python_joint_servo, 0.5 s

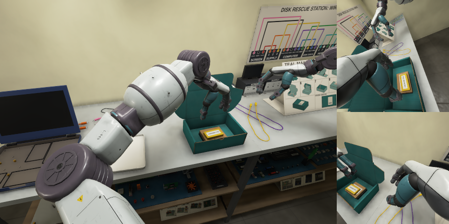R joints 112 60 -57 96 95 -64 27, 814 -257 202, -8 48 -88, 96 27 6, 45, tips 21 25 153, 30 91 154, 6 91 155. L joints 123 38 -70 97 98 -72 -12, 762 25 179, 0 0 -100, -33 95 0, 96, tips 21 1 153, 30 -116 155, 6 -116 154. Torso joints 285. Base. Camera 249 325 586, 80 -16 -58, -21 -98 -2
right.servo_j([1.951, 1.044, -1.001, 1.682, 1.665, -1.113, 0.466])
right.gripper.move(0.045)
right.move_thumb(0.021, 0.025, 0.153)
right.move_index(0.030, 0.091, 0.154)
right.move_middle(0.006, 0.091, 0.155)
left.servo_j([2.146, 0.664, -1.221, 1.695, 1.702, -1.263, -0.214])
left.gripper.move(0.096)
left.move_thumb(0.021, 0.001, 0.153)
left.move_index(0.030, -0.116, 0.155)
left.move_middle(0.006, -0.116, 0.154)
torso.move(0.285)
base.move(0.000, 0.000, 0.000)

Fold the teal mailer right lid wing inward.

right.servo_j([1.904, 0.969, -1.006, 1.573, 1.659, -0.943, 0.716])
right.gripper.move(0.046)
right.move_middle(0.006, 0.091, 0.154)
left.servo_j([2.254, 0.728, -1.241, 1.800, 1.546, -1.293, 0.247])
left.gripper.move(0.095)
left.move_thumb(0.021, 0.000, 0.153)
torso.move(0.286)
